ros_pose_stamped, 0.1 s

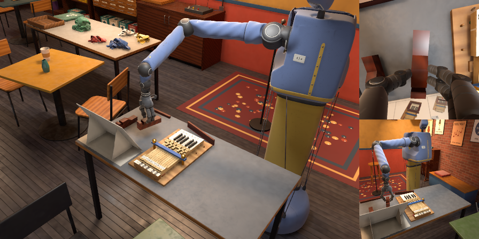R 491 -898 124, 0 0 -100, 44 90 0, 34, tips 0 -28 176, 15 28 178, -15 29 178. Base. Camera 1999 87 1293, -75 -37 -55, -45 89 2
pose: {position: {x: 0.4908, y: -0.8978, z: 0.1239}, orientation: {x: -0.228, y: -0.974, z: -0.001, w: 0.000}}
gripper: {position: 0.0339}
thumb: {thumb_x: 0.0000, thumb_y: -0.0278, thumb_z: 0.1762}
index: {index_x: 0.0152, index_y: 0.0284, index_z: 0.1778}
middle: {middle_x: -0.0152, middle_y: 0.0289, middle_z: 0.1776}
base: {forward: 0.0000, left: 0.0000, turn_left: 0.000}

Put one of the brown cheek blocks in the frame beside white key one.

pose: {position: {x: 0.4910, y: -0.8933, z: 0.1377}, orientation: {x: -0.224, y: -0.975, z: -0.002, w: 0.001}}
gripper: {position: 0.0193}
thumb: {thumb_x: 0.0000, thumb_y: -0.0039, thumb_z: 0.1672}
index: {index_x: 0.0152, index_y: 0.0086, index_z: 0.1718}
middle: {middle_x: -0.0152, middle_y: 0.0115, middle_z: 0.1727}
